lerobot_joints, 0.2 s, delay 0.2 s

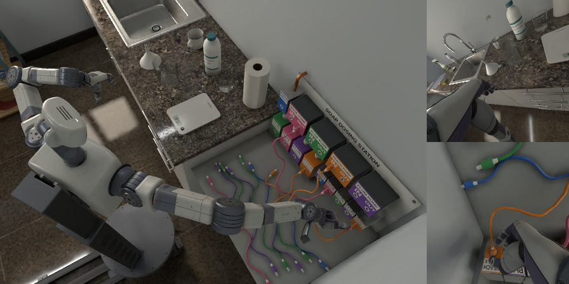R joints -19 105 -31 59 81 -19 -101, 352 -942 118, 27 -96 -9, 15 14 -98, 17, tips 15 25 124, 15 69 125, 7 44 74, -10 40 66, -22 39 59. L joints 93 60 -60 140 80 -103 75, 402 199 271, 0 0 -100, -100 0 0, 96, tips 15 12 123, 21 -106 124, 4 -106 125, -13 -107 122, -28 -104 102. Torso joints 631. Base. Camera -152 -688 1375, 42 26 -87, 47 -88 -4
{"right_j1.pos": -19.0, "right_j2.pos": 104.5, "right_j3.pos": -31.2, "right_j4.pos": 59.2, "right_j5.pos": 81.4, "right_j6.pos": -18.9, "right_j7.pos": -101.5, "right_grip.pos": 17, "right_thumb_x.pos": 14.8, "right_thumb_y.pos": 24.7, "right_thumb_z.pos": 124.2, "right_index_x.pos": 14.7, "right_index_y.pos": 68.8, "right_index_z.pos": 125.3, "right_middle_x.pos": 6.5, "right_middle_y.pos": 43.7, "right_middle_z.pos": 74.4, "right_ring_x.pos": -10.3, "right_ring_y.pos": 40.4, "right_ring_z.pos": 65.9, "right_little_x.pos": -21.7, "right_little_y.pos": 39.5, "right_little_z.pos": 58.9, "left_j1.pos": 93.3, "left_j2.pos": 59.6, "left_j3.pos": -59.7, "left_j4.pos": 139.7, "left_j5.pos": 79.7, "left_j6.pos": -102.7, "left_j7.pos": 74.6, "left_grip.pos": 100, "left_thumb_x.pos": 15.1, "left_thumb_y.pos": 12.0, "left_thumb_z.pos": 123.1, "left_index_x.pos": 21.1, "left_index_y.pos": -105.7, "left_index_z.pos": 124.2, "left_middle_x.pos": 4.0, "left_middle_y.pos": -106.2, "left_middle_z.pos": 125.3, "left_ring_x.pos": -12.5, "left_ring_y.pos": -106.9, "left_ring_z.pos": 121.5, "left_little_x.pos": -28.1, "left_little_y.pos": -104.4, "left_little_z.pos": 102.2, "t1.pos": 630.7, "forward.pos": 0.0, "left.pos": 0.0, "turn_left.pos": 0.0}

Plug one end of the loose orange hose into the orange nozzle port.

{"right_j1.pos": -7.2, "right_j2.pos": 105.1, "right_j3.pos": -40.3, "right_j4.pos": 71.6, "right_j5.pos": 34.0, "right_j6.pos": -31.8, "right_j7.pos": -56.1, "right_grip.pos": 17, "right_thumb_x.pos": 14.5, "right_thumb_y.pos": 24.4, "right_thumb_z.pos": 124.4, "right_index_x.pos": 14.5, "right_index_y.pos": 68.3, "right_index_z.pos": 125.2, "right_middle_x.pos": 6.5, "right_middle_y.pos": 44.0, "right_middle_z.pos": 74.2, "right_ring_x.pos": -10.3, "right_ring_y.pos": 40.4, "right_ring_z.pos": 66.0, "right_little_x.pos": -21.4, "right_little_y.pos": 38.6, "right_little_z.pos": 59.7, "left_j1.pos": 93.2, "left_j2.pos": 59.7, "left_j3.pos": -59.7, "left_j4.pos": 139.8, "left_j5.pos": 79.5, "left_j6.pos": -102.6, "left_j7.pos": 74.6, "left_grip.pos": 100, "left_thumb_x.pos": 15.1, "left_thumb_y.pos": 12.0, "left_thumb_z.pos": 123.1, "left_index_x.pos": 21.1, "left_index_y.pos": -105.7, "left_index_z.pos": 124.2, "left_middle_x.pos": 4.0, "left_middle_y.pos": -106.2, "left_middle_z.pos": 125.3, "left_ring_x.pos": -12.5, "left_ring_y.pos": -106.9, "left_ring_z.pos": 121.5, "left_little_x.pos": -28.1, "left_little_y.pos": -104.4, "left_little_z.pos": 102.2, "t1.pos": 631.7, "forward.pos": 0.0, "left.pos": 0.0, "turn_left.pos": 0.0}
